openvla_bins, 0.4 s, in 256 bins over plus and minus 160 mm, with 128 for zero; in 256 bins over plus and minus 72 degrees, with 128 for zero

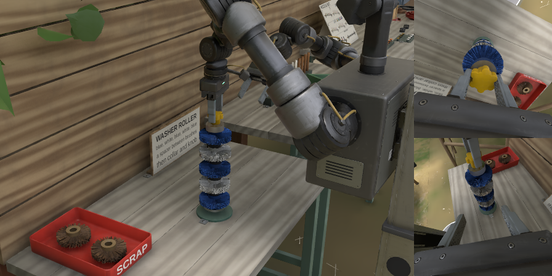R 144 -135 1699, -48 83 -28, -78 -26 57, 70. L 25 -67 1568, 0 91 41, -37 38 -85, 44. Camera 914, 0 -91 -41

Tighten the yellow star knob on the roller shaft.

128 128 128 128 128 128 163 127 128 128 128 129 128 139
